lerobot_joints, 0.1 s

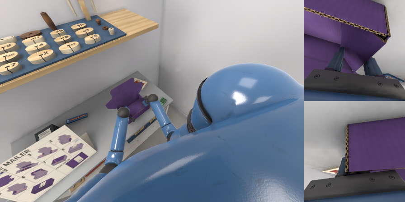R joints 10 -1 97 10 -65 -24, 541 -266 870, 53 6 -85, -19 98 -5, 15. L joints -38 12 87 -19 -74 52, 535 -52 904, 52 -1 -85, -18 98 -12, 50. Torso joints 763. Base. Head -34 57. Camera 86 -39 1675, 45 -30 -84, -56 -83 0
{"right_j1.pos": 10.4, "right_j2.pos": -0.9, "right_j3.pos": 96.8, "right_j4.pos": 9.5, "right_j5.pos": -65.4, "right_j6.pos": -23.5, "right_grip.pos": 16, "left_j1.pos": -38.1, "left_j2.pos": 12.2, "left_j3.pos": 87.0, "left_j4.pos": -19.0, "left_j5.pos": -74.3, "left_j6.pos": 51.8, "left_grip.pos": 53, "t1.pos": 763.1, "forward.pos": 0.0, "left.pos": 0.0, "turn_left.pos": 0.0, "pan.pos": -34.3, "tilt.pos": 57.3}

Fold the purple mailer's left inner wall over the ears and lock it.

{"right_j1.pos": 10.3, "right_j2.pos": -0.9, "right_j3.pos": 96.2, "right_j4.pos": 9.7, "right_j5.pos": -64.6, "right_j6.pos": -24.0, "right_grip.pos": 12, "left_j1.pos": -41.0, "left_j2.pos": 15.3, "left_j3.pos": 78.0, "left_j4.pos": -26.2, "left_j5.pos": -75.3, "left_j6.pos": 53.8, "left_grip.pos": 42, "t1.pos": 762.6, "forward.pos": -0.1, "left.pos": 0.0, "turn_left.pos": 0.0, "pan.pos": -34.3, "tilt.pos": 57.3}
